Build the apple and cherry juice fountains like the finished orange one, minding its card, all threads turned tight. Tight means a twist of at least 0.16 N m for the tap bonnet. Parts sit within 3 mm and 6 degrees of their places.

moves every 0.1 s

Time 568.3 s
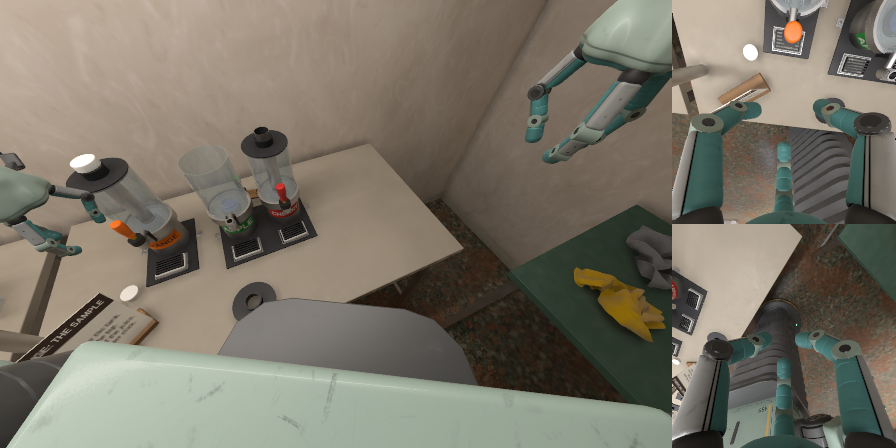C554 R573542316500600500550500413032t500476647i521512646m479512646e625511277 L371591309500600500546500589060t500544646i531483646m470482646e356551246

L448511456500496500500t500495500i501499500
L446511459500496500500t500498500i501500500m499500500
L443511462500496501500t500498500i502499500m498499500
L441511465500496501500t500498500
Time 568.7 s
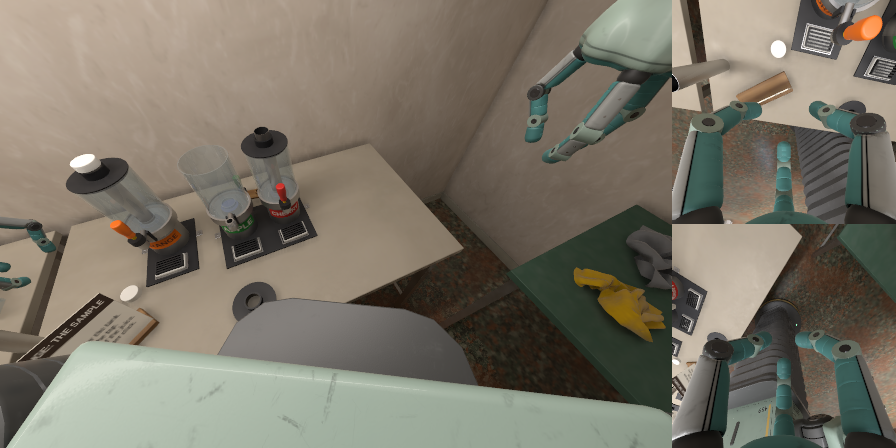C554 R573542316500600500550500413032t500476647i521512646m479512646e625511278 L354594297501600500542500591061t500541646i532482646m468481646e357554229

L439511468500496501500
L438511471500496501500
L437511472500496501500
L437511472500497501500e500499500
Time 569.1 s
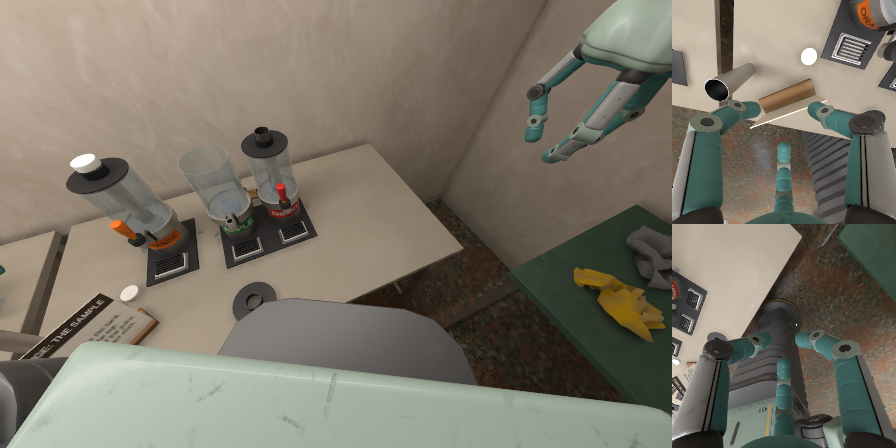C554 R573542316500600500550500413032t500476647i521512646m479512646e625511278 L330599286501600500537500593062t500539646i534481646m467481646e358553223

L438510472500497501500
L441510473
L449508477500498501500
L459506481
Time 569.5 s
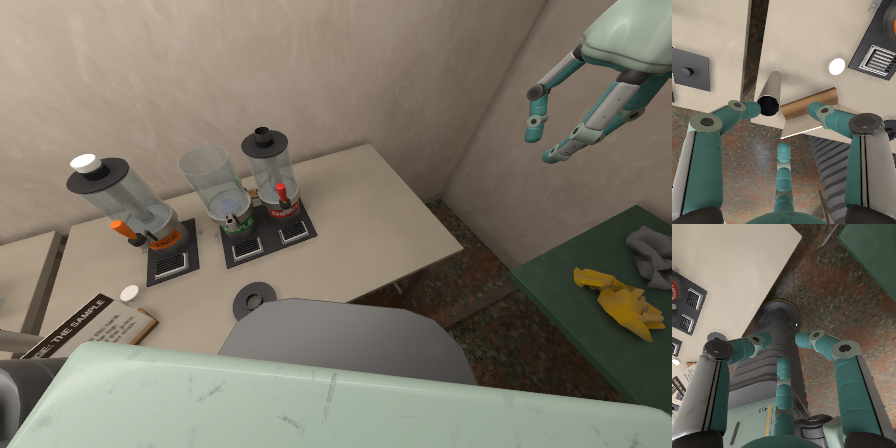C554 R573542316500600500550500413032t500476647i521512646m479512646e625511278 L311603277501600500534500594062t500539646i534481646m467481646e358552225

L474503488500499501500
hold
L497499498
hold
hold
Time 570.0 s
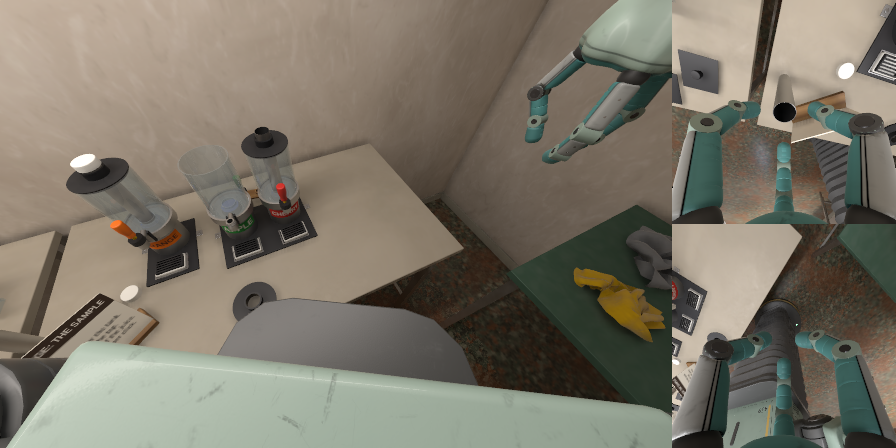C554 R573542316500600500550500413032t500476647i521512646m479512646e625511277 L306604275500600500534500594062t500539646i534481646m467481646e358551228

hold
hold
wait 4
L506509494
L510519490e504514485
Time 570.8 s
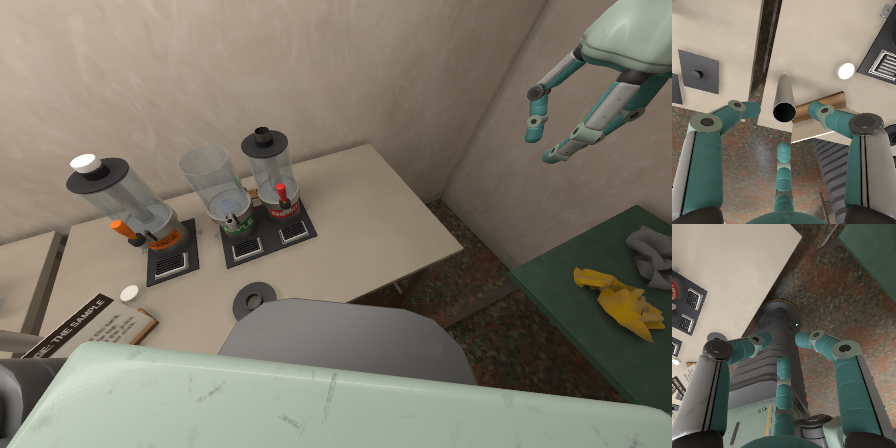C554 R573542316500600500550500413032t500476647i521512646m479512646e625511277 L306605275500600500534500594062t500539646i534481646m467481646e358551228

L510532489e505521484
L507538493e503524493
L504536497e502520499
L502529499e501514502
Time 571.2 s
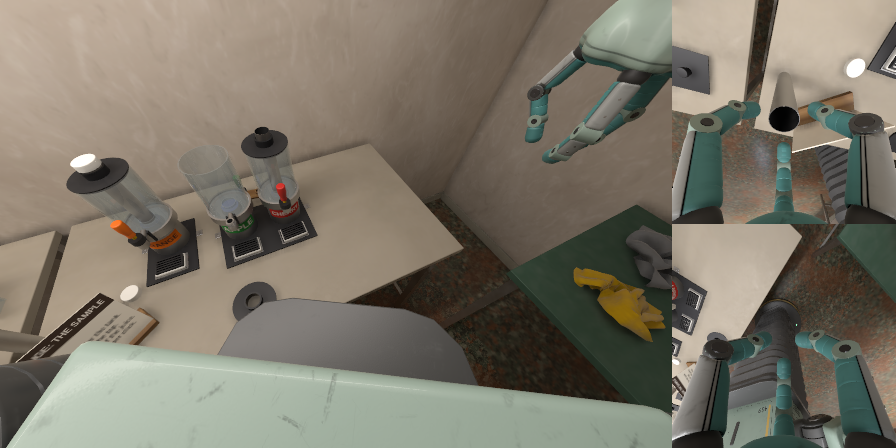C554 R573542316500600500550500413032t500476647i521512646m479512646e625511278 L308617273500600499534500594062t500539646i534481646m467481646e359559224

L501517499
hold
hold
hold
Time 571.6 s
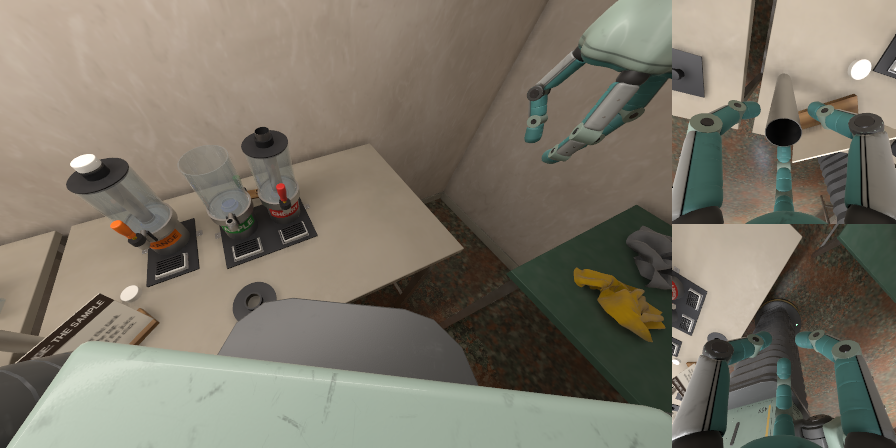C554 R573543316500600500550500413032t500476647i521512646m479512646e625511277 L308622272500600499534500594062t500539646i534481646m467481646e359561224

L501498499
hold
hold
Lt500496500i497502500m503502500
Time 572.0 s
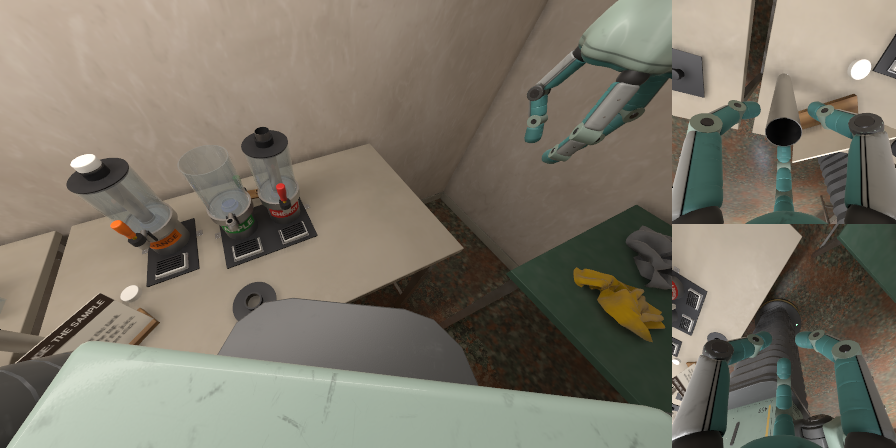C554 R573542316500600500550500413032t500476647i521512646m479512646e625511278 L308622273500600500534500594062t500539646i534481646m467481646e359561224

Lt500495500i496502500m504502500
Lt500495500i496502500m504502500
Lt500495500i496502500m504502500
Lt500495500i496502500m504502500
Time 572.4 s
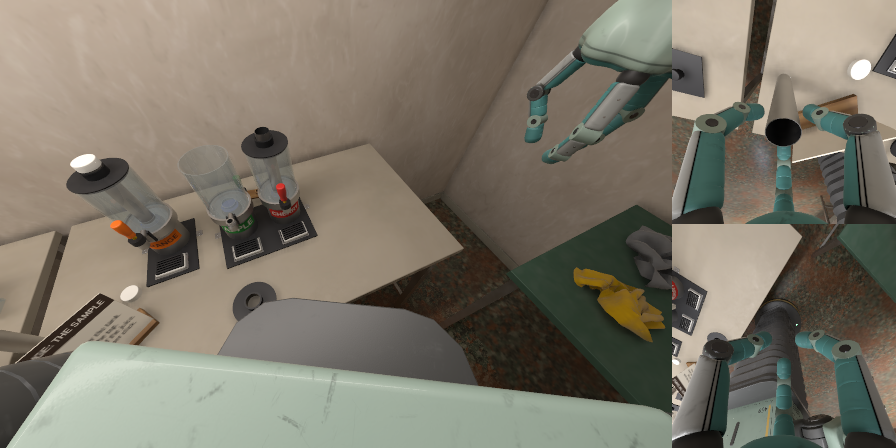C554 R573543316500600500550500413032t500476647i521512646m479512646e625511278 L308622273500600500534500594051t500533646i529483646m471483646e359561224

Lt500495500i496502500m504503500
Lt500495500i496502500m504503500
Lt500495500i496502500m504502500
Lt500495500i496502500m504502500
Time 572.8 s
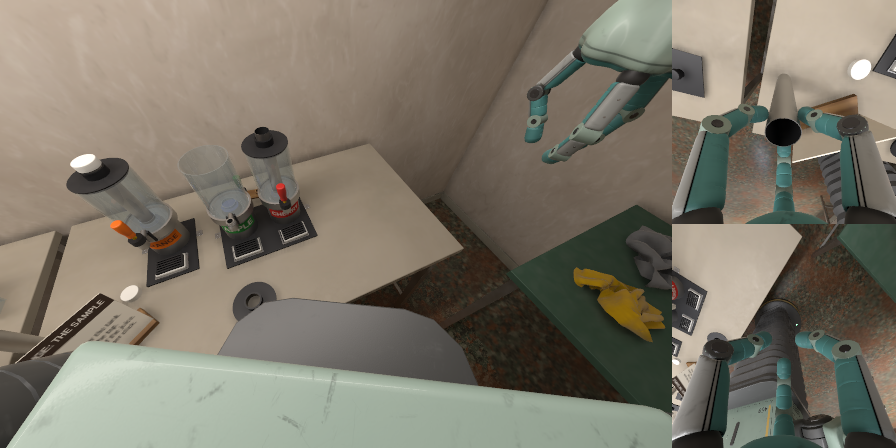C554 R573543316500600500550500413032t500476647i521512646m479512646e625511278 L308622273500600500534500594039t500526647i524486646m476486647e359561224

Lt500495500i496502500m504502500
Lt500499500i500501500m501501500
Lt500494498i492505497m508505497
Lt500488494i484509492m516510492
Lt500483492i480512489m521512489
L501497499i481511490m520512490
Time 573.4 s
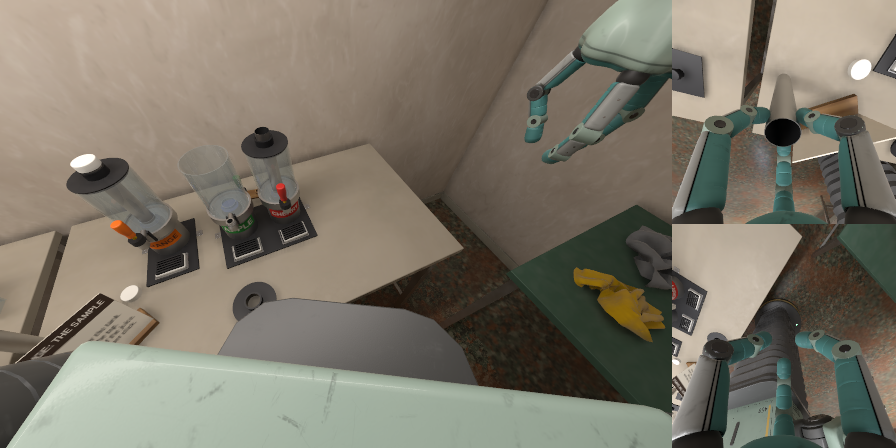C554 R573542316500600500550500413032t500476647i521512646m479512646e625511278 L308622272500600500534500594035t500524646i522487646m478487646e359561224

L502488499t500485493
L502476499
L502459499501501500500m519511490
L502446500500502500500
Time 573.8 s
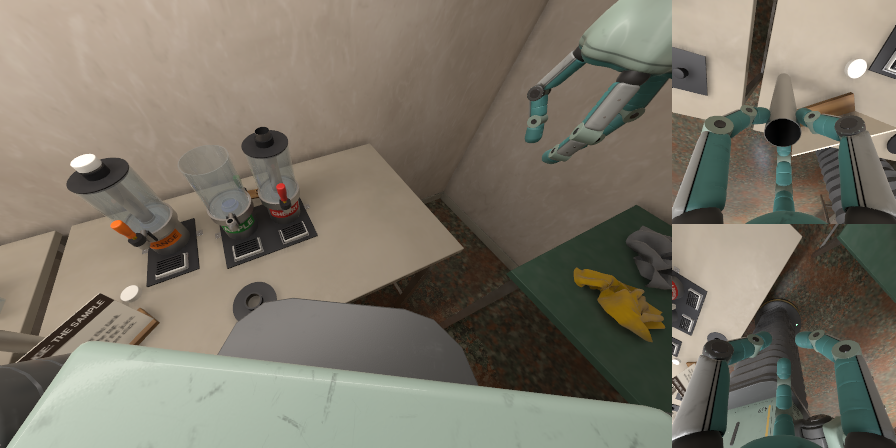C554 R573542316500600500550500413032t500476647i521512646m479512646e626511277 L308616272500600500534500594034t500524646i522487646m478487646e359558223

L504435501500503500500e498472503
Re499499501 L505429502500504500500e498469507
L507427504500504500500e499467509
L508427505500504500500e499464512
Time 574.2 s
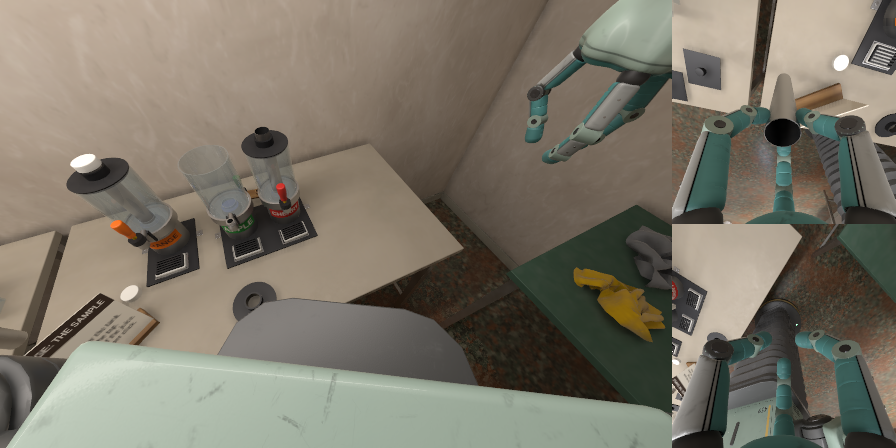C554 R573543316500600500550500413032t500476647i521512646m479512646e625511277 L309596273500600500537500593034t500524646i522487646m478487646e358547224

L510427507500505500500
L512428509500505500500
L515429513500506500500
L519431516500506500500
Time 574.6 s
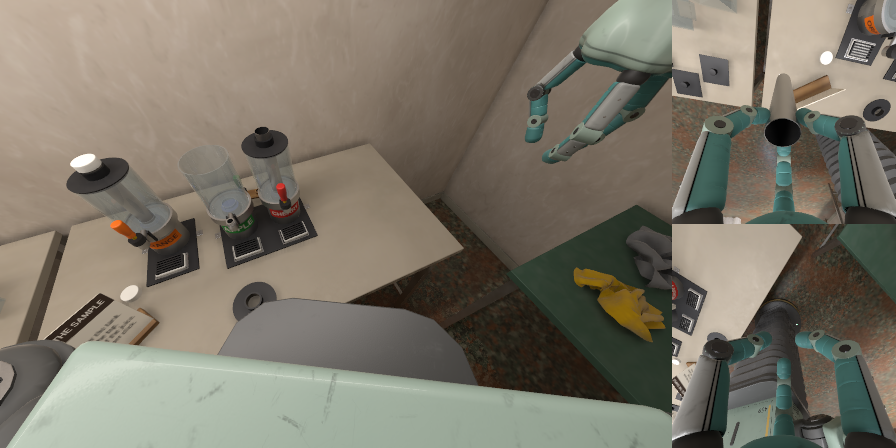C554 R573542316500600500550500413032t500476647i521512646m479512646e625511277 L313569277500600500543500590034t500524646i522487646m478487646e359533228

L524434521500506500500
L529438526500506500500e513450522
L535446533501506500500e515451522
L540454538501506500500e517455522
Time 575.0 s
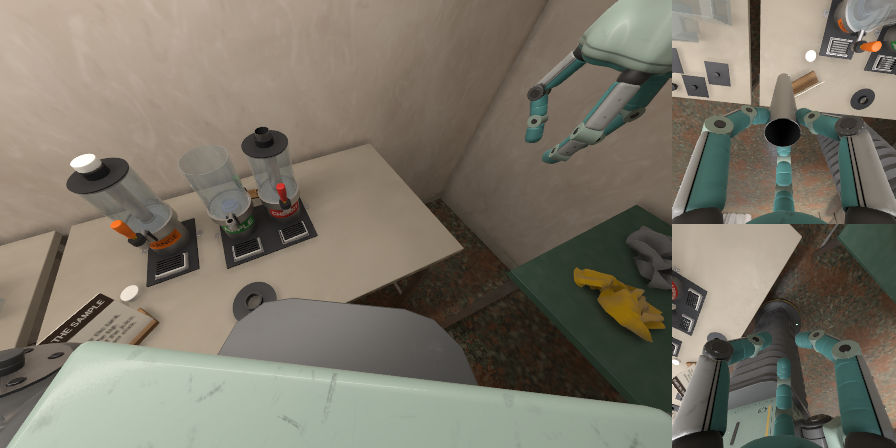C554 R573542316500600500550500413032t500476647i521512646m479512646e625511277 L321548285500600500549500587034t500524646i522487646m478487646e363516235

L546467543501507500500e513468522
L550478546500507500500
L551488548500507500500i482512491
L551492548501507500500
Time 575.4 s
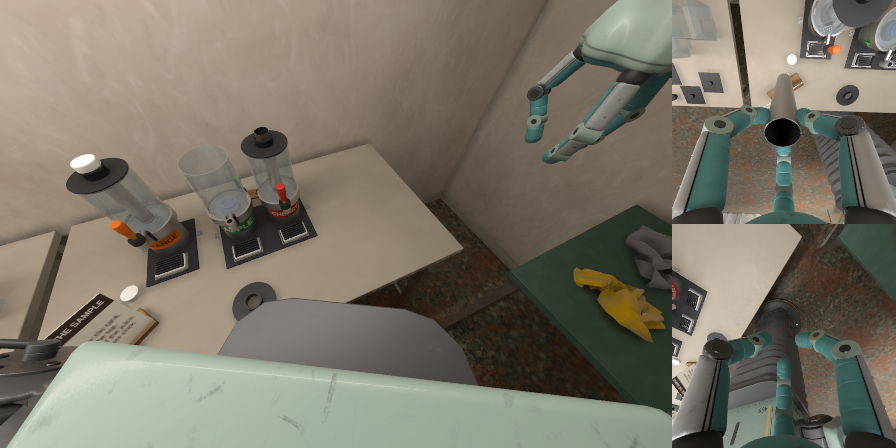C554 R573542316500600500550500413032t500476647i521512646m479512646e625511277 L337540301500600499556501583034t500524646i522487646m478487646e366507243

L551494549501507500500
L552494548501506500500
L553494548501506500500e509494540
L553493548501506500500e511494543
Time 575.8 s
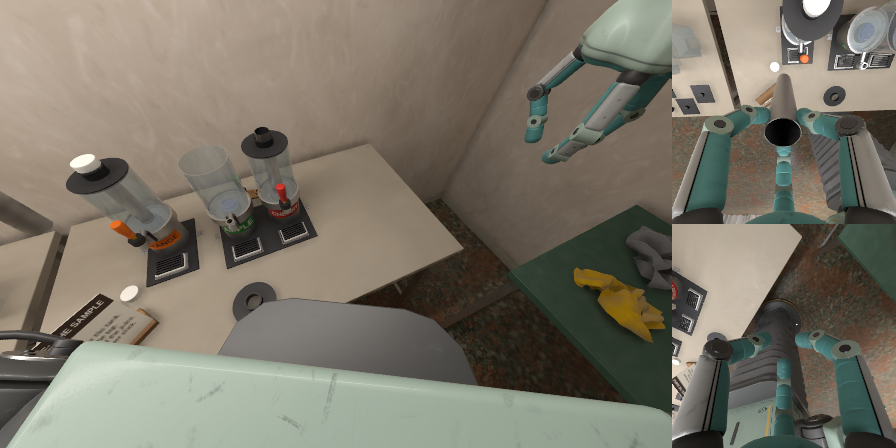C554 R573542316500600500550500413032t500476647i521512646m479512646e625511277 L354538318499600499562501578034t500524646i522487646m478487646e369504254

L552494549501506499500
L552493549501506499500
L552494549501506499500
L552493549501506500500
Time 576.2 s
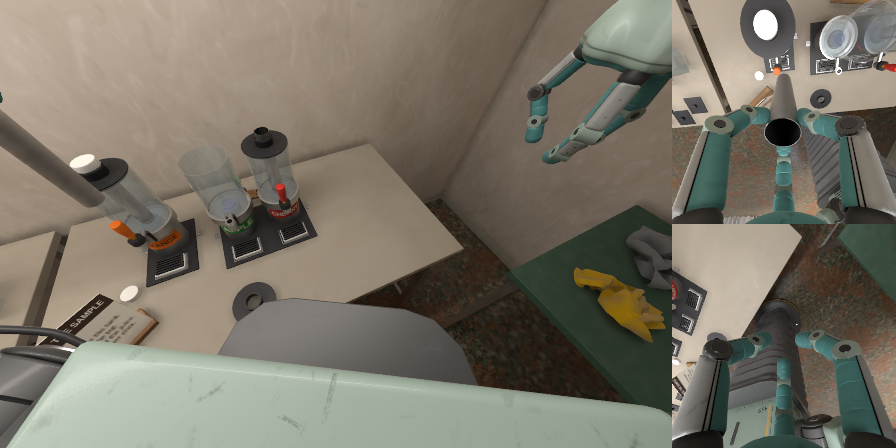C554 R573542315500600500550500413032t500476647i521512646m479512646e625511277 L372537335500600499568501573034t500524646i522487646m478487646e375501269

L552494549501505500500
L552493549501505500500
L552493549501504500500e539495552
L551493549501504500500e543498553
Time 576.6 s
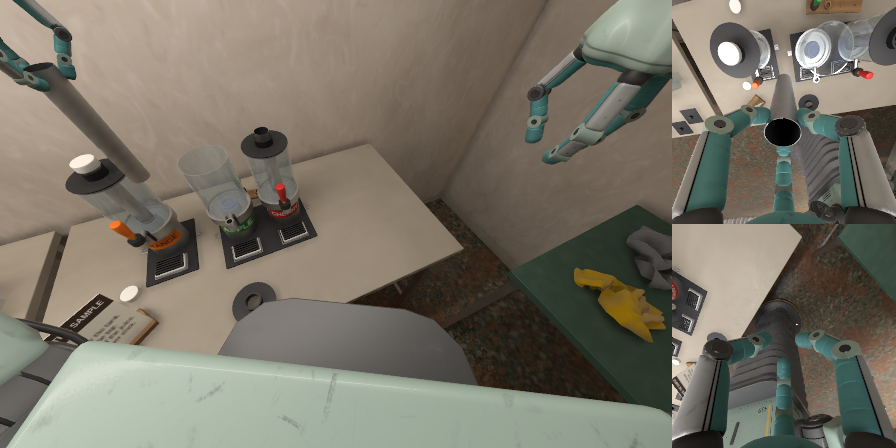C554 R573542315500600500550500413032t500476647i521512646m479512646e625511277 L387536350500600499572501569034t500524646i522487646m478487646e386496285

L551494548501504500500e548500553
L548494546501504500500
L539495537
L529495526501502500500e538506533
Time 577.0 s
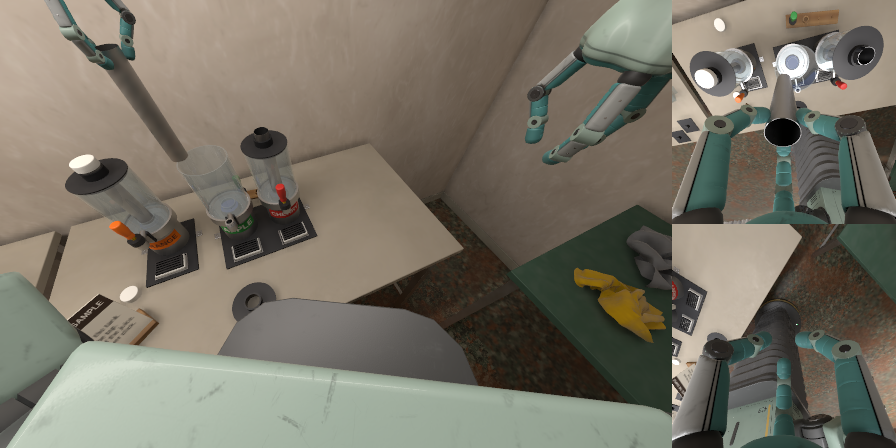C554 R573543315500600500550500413032t500476647i521512646m479512646e625511276 L403534367500600499575501566034t500524646i522487646m478487646e402496301

L521496518e525515528
L514497511e516519524
L508498505e510516518
Le507509510
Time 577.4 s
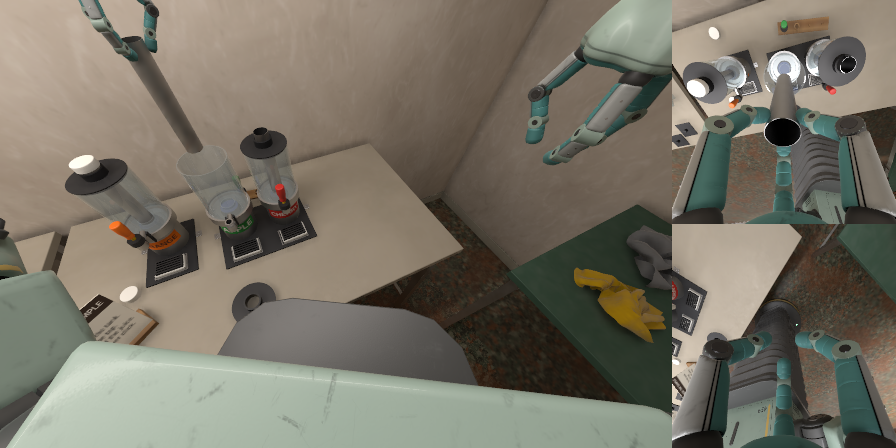C554 R572543315500600500550500413032t500476647i521512646m479512646e625511276 L411533374500600500576500565034t500524646i522487646m478487646e408500308

hold
hold
hold
hold
hold
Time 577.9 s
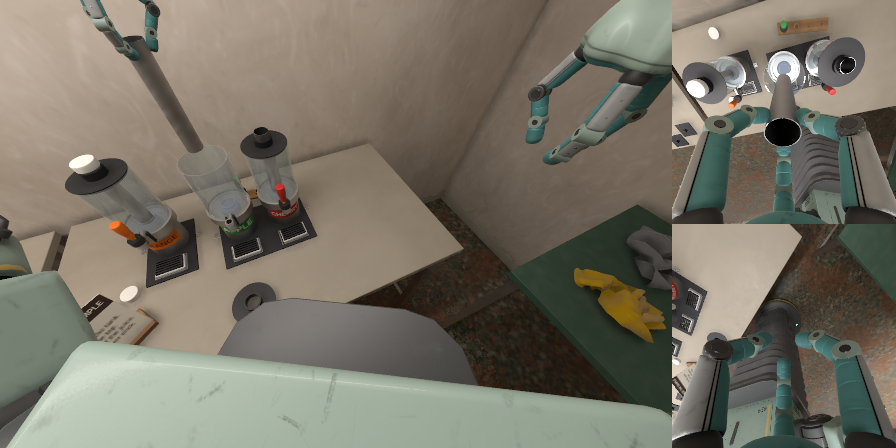C554 R572543315500600500550500413032t500476647i521512646m479512646e625511276 L411533375500600500576500565034t500524646i522487646m478487646e408501309

hold
L500499498
L501506498
L502518498
L502533497
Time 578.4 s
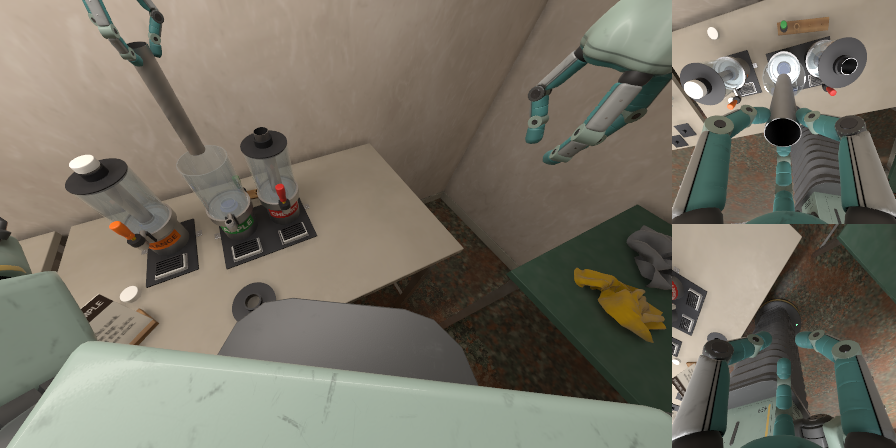C554 R572543315500600500550500413032t500476647i521512646m479512646e625511276 L411537375499600500576500565034t500524646i522487646m478487646e406502308

L501546497m518512491
L500554497
L500558498500500500500
L501559498e481529501
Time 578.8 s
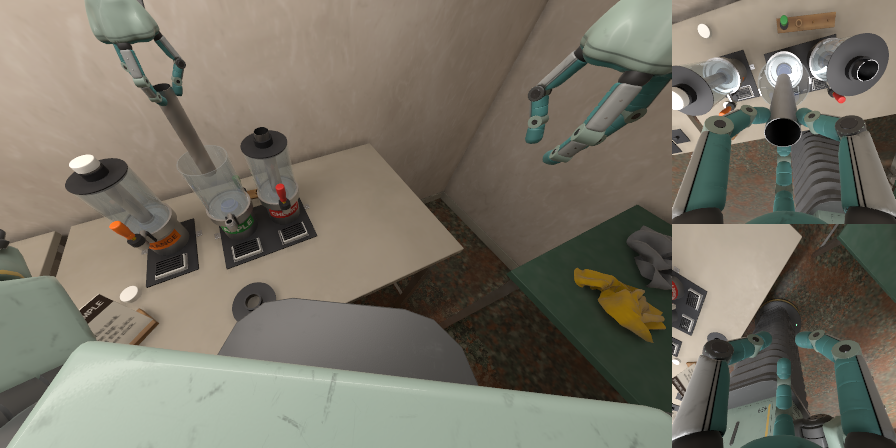C554 R573543315500600500550500413032t500476647i521512646m479512646e625511276 L411556375499600500576501565034t500524646i522487646m478488646e396512307

L501559498e486523501
L501557498e490517500
L501553498e494514502
L501546497e497511503
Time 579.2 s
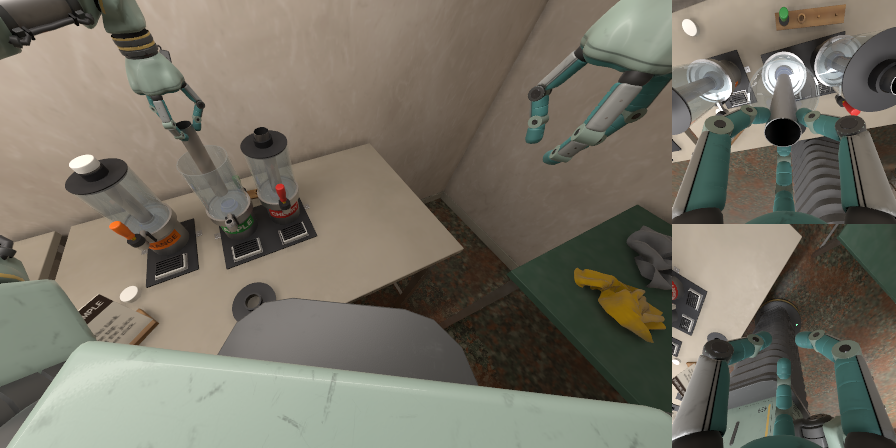C554 R572543315500600500550500413032t500476647i521512646m479512646e625511276 L411576375499600500576501565034t500524646i522487646m478488646e391519307

L501536497e500508504
L501524498e502504503
L501512498e504501504
Le505498504
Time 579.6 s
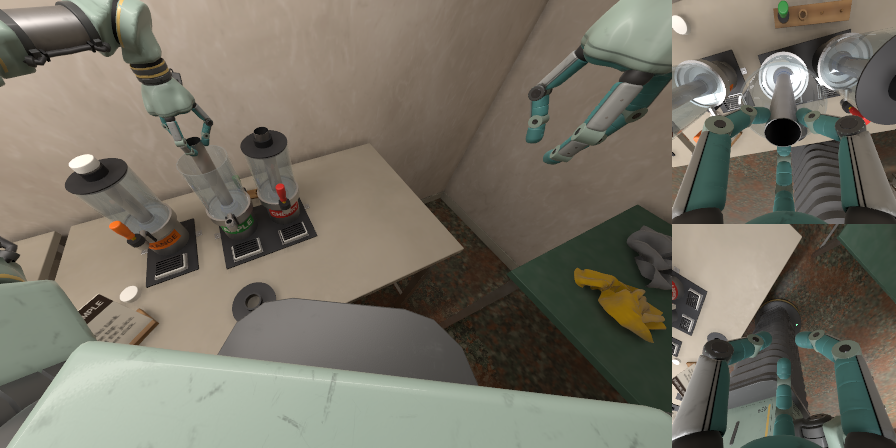C554 R573542315500600500550500413032t500476647i521512646m479512646e625510276 L411584374499600500576501565034t500524646i522487646m478488646e390520307

L501499498
hold
hold
hold
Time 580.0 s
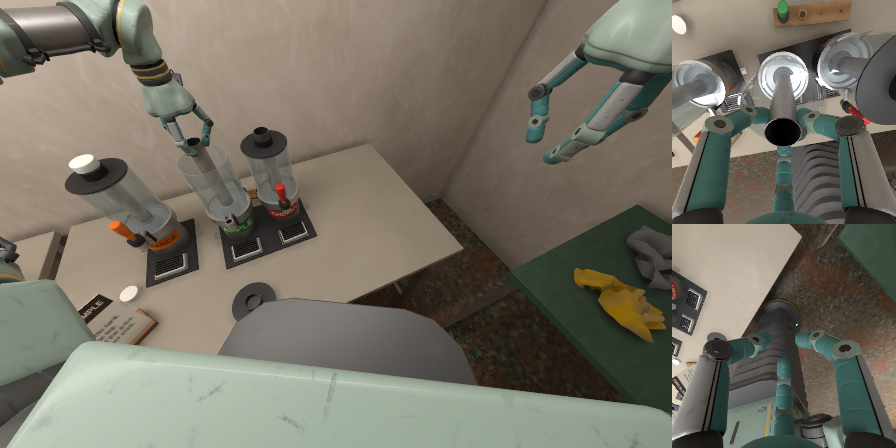C554 R572542315500600500550500413032t500476647i521512646m479512646e625510276 L411584374499600500576500565034t500524646i522487646m478488646e390520307

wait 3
L500498498
hold
hold
L499498498
L499500498499500500500
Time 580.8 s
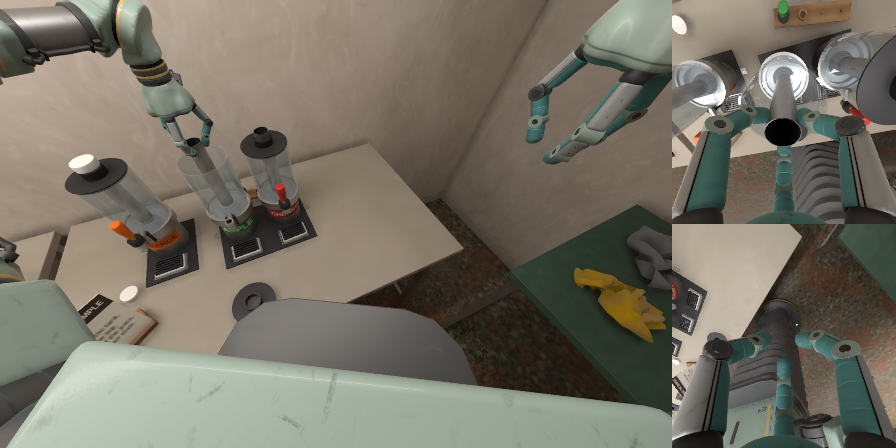C554 R573542315500600500550500413032t500476647i521512646m479512646e625510276 L411584374499600500576500565034t500524646i522487646m478488646e390520306

L499505498
L501510498
L501509498
hold
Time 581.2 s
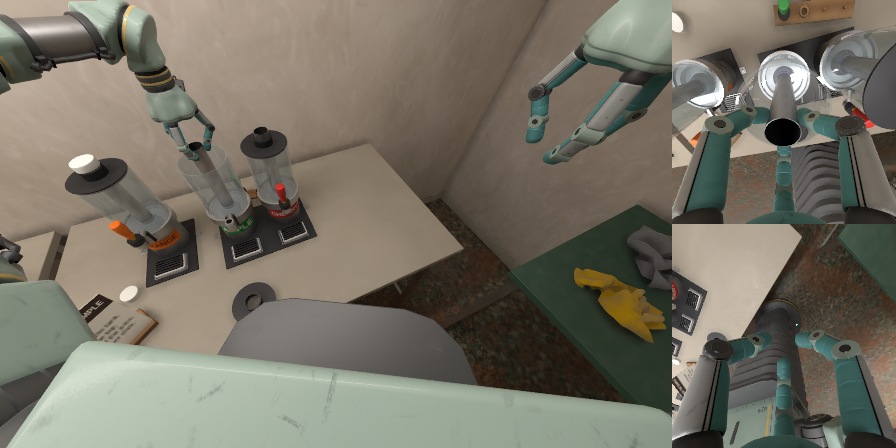C554 R573542315500600500550500413032t500476647i521512646m479512646e625510276 L411587374500600499576501565034t500524646i522487646m478488646e390521307

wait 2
Lt500492497i491506496m510506496
L500498499t500499500i499500500m501500500
L500497499t500501500i501499500m499499500
L500496499t500502500i502499500m498499500
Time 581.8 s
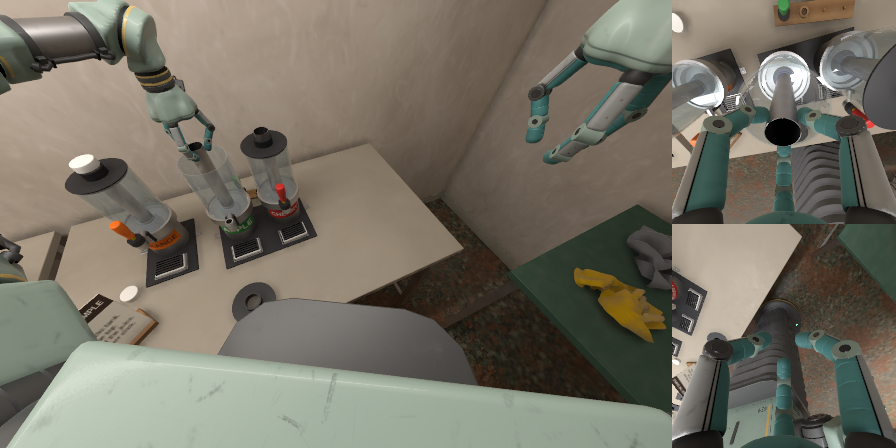C554 R573542315500600500550500413032t500476647i521512646m479512646e625511276 L411587374500600499576501565038t500526646i524486646m476486647e390521307

L501489498t500504500i503499500m497499500
L500480497t500509500i507496500m493496500
L499466493501498500500t500517500i514492500m487492500
L495459485500496500500t500515500m488493500
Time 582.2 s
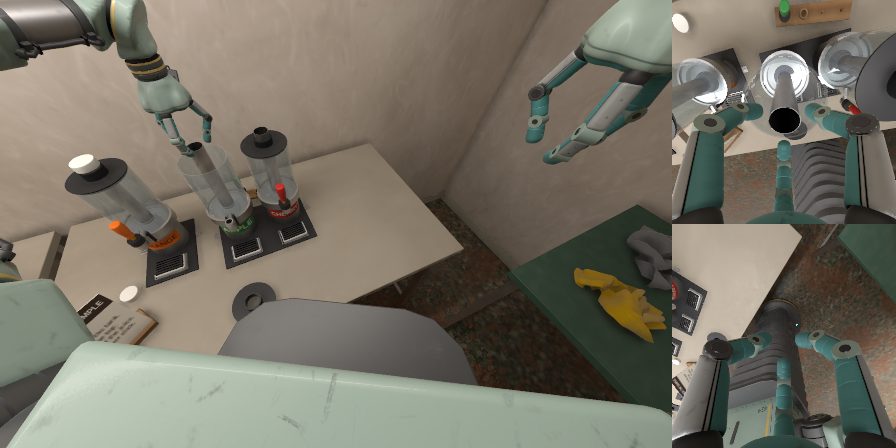C554 R573542315500600500550500413032t500476647i521512646m479512646e625510276 L411582374500600499576501565055t500536647i531482646m470483647e391518306

L489465468500493500500
L482480451500490500500m496498500
L478498440500488500500m498499500
L476511437500486500500e456516452
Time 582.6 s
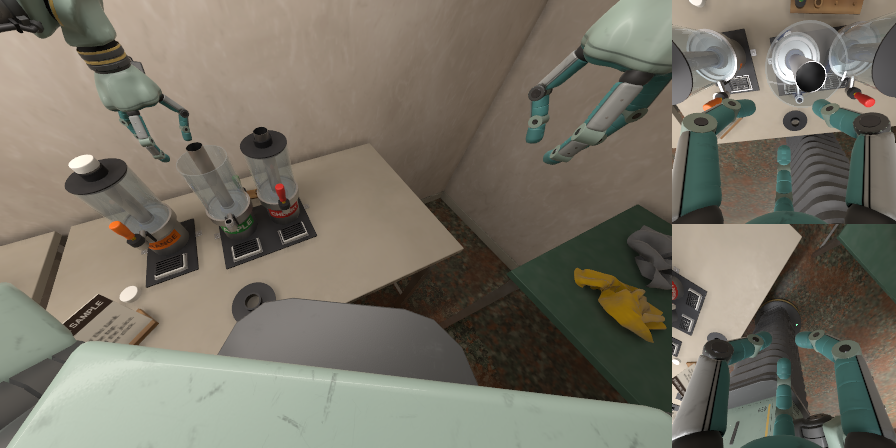C554 R572542315500600500550500413032t500476647i521512646m479512646e625511276 L405574358499600500567500574073t500545646i538478646m462478647e381514294

L475519438499485500500e458525453
L475523440499483500500
L472525443499482500500
L469526445500481500500
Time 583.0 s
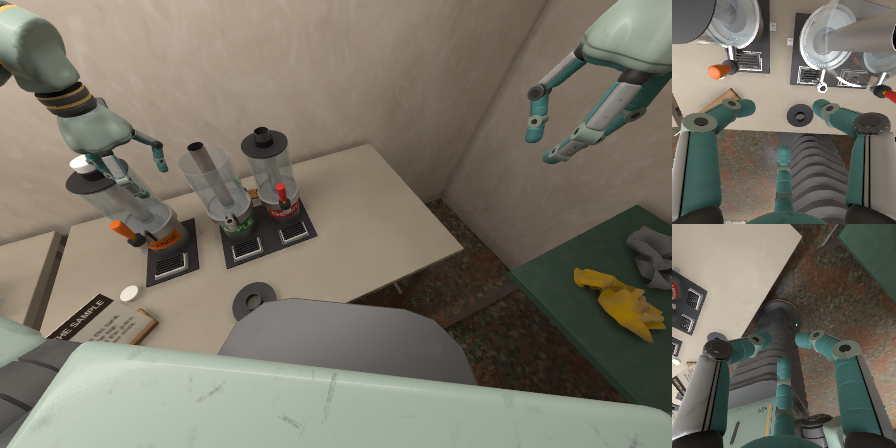C554 R573542315500600500550500413032t500476647i521512646m479512646e625511277 L396583338500600500551500586073t500545646i539478646m461478647e367524277

L464526449500481500500
L459526453500480500500
L454527459499480500500
L450528464499479500500e490567463
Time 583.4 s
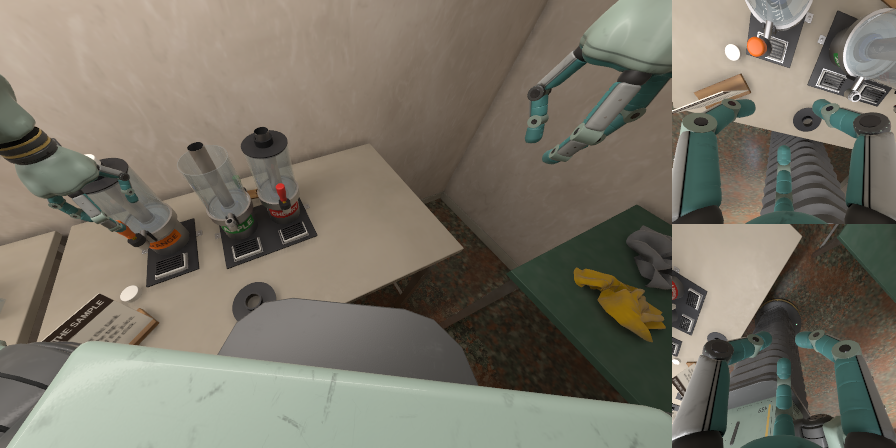C554 R573542315500600500550500413032t500476647i521512646m479512646e625511277 L381592324501600500530500595074t500545646i539478646m461478647e358544260

L446527470499479500500e497559470
L442527474499478501500e499542470
L441527479499479501500e500524475
L440529482499479501500e500514479
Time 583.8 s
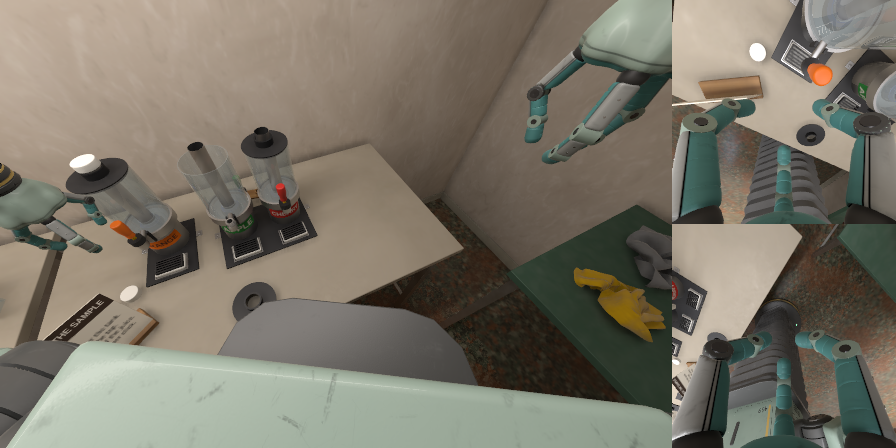C554 R573542316500600500550500413032t500476647i521512646m479512646e625511277 L362602315501600500505500600074t500545646i539478646m461478647e357561249

L443533485500480501500
L447539487500480502500
L454547489500482502500
L461552491500483501500
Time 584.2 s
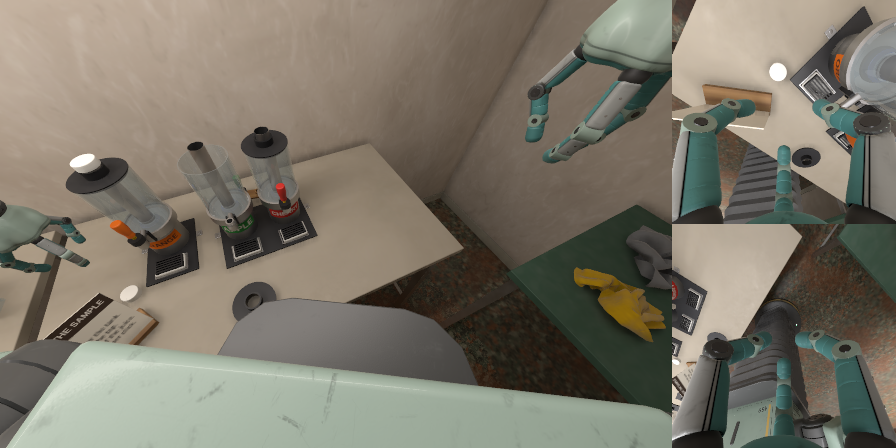C554 R573542316500600500550500413032t500476647i521512646m479512646e625510277 L344616312501600499482501598074t500545646i539478646m461478647e358567244

L469557492500484501500e504517499
L477561493500484501500
L484562494500486501500
L489561496501488501500
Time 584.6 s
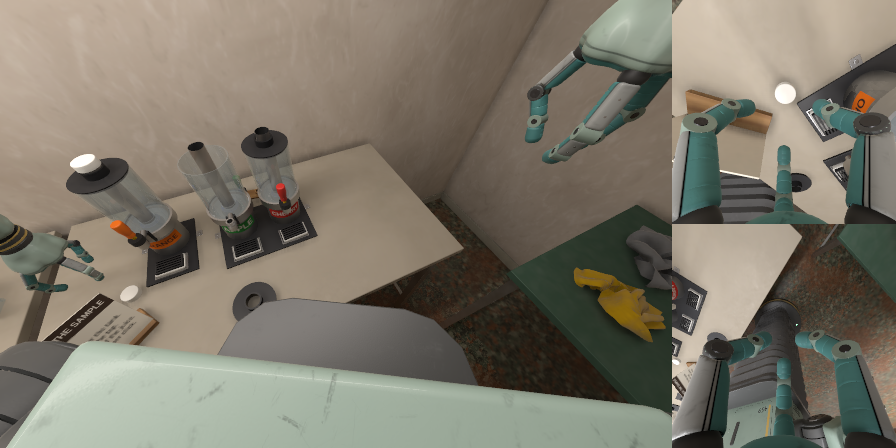C554 R573542316500600500550500413032t500476647i521512646m479512646e625511277 L336638310501600499465501594074t500545646i539478646m461478647e360574244

L494554497501491500500
L497544498501493501500e507520508
L500527499
L501512499
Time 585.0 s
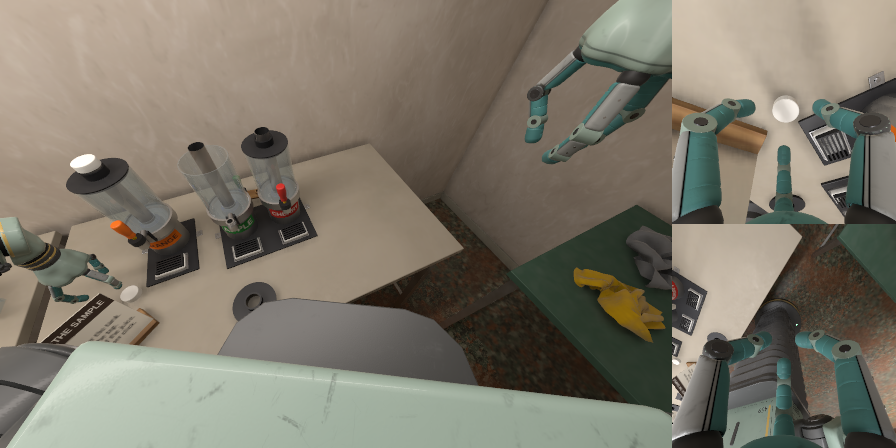C554 R573543316500600500550500413032t500476647i521512646m479512646e625511277 L335653310500600499458501591074t500545646i539478646m461478647e362581246

L501502499
hold
hold
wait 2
L510508498
